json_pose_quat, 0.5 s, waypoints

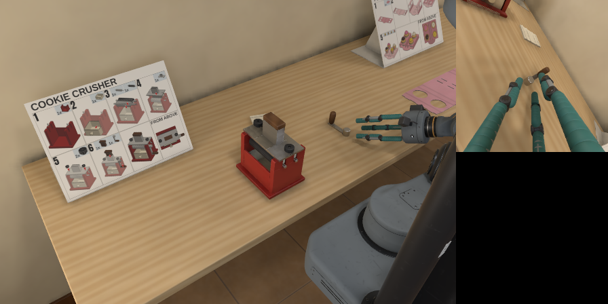R 427 -341 52, 84 36 -41, 38 17 91, 43. Base. Camera -187 591 872, 62 -40 -67, -55 -83 -1
{"arm": {"position": [0.427, -0.341, 0.052], "rotation": [0.300, 0.460, 0.704, 0.451], "gripper": 0.043}, "base": [0.000, 0.000, 0.000]}

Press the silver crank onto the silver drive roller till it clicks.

{"arm": {"position": [0.433, -0.342, 0.047], "rotation": [0.306, 0.469, 0.698, 0.447]}}
